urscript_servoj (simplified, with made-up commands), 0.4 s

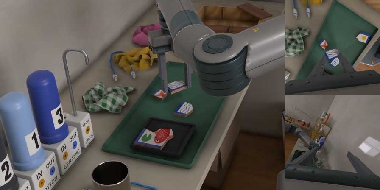R joints 63 31 -13 140 -113 87 7, 544 -102 485, 66 72 -21, 73 -56 40, 128. L joints 75 29 -80 103 -102 96 6, 588 108 63, 0 0 -100, -91 -41 0, 56. Torso joints 558. Base. Camera 430 1235 739, 19 -83 -52, -98 -17 -9
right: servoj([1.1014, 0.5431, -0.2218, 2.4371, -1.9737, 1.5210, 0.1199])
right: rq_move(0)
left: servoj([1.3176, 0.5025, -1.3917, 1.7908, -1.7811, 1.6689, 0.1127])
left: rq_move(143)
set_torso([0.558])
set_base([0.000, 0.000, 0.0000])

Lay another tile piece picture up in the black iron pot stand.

right: servoj([1.1019, 0.5430, -0.2226, 2.4372, -1.9749, 1.5219, 0.1207])
left: servoj([1.2754, 0.7800, -1.3386, 1.8894, -1.7629, 1.6639, 0.3103])
left: rq_move(153)
set_base([0.000, 0.000, 0.0002])
